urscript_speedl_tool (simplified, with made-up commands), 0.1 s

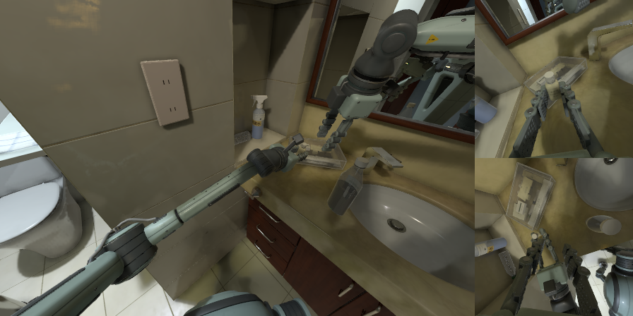R 251 220 395, 3 94 35, -2 35 -94, 40. L 231 329 485, 70 30 65, 63 18 -76, 23. Camera 1116, 0 59 81, 100 0 0

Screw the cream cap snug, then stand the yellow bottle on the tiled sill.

right: speedl(in_tool([-0.002, 0.034, -0.029, 0.00, 0.00, 0.00]), a=5)
right: rq_move(167)
left: speedl(in_tool([-0.012, -0.093, -0.001, 0.30, -0.46, -0.40]), a=5)
left: rq_move(222)
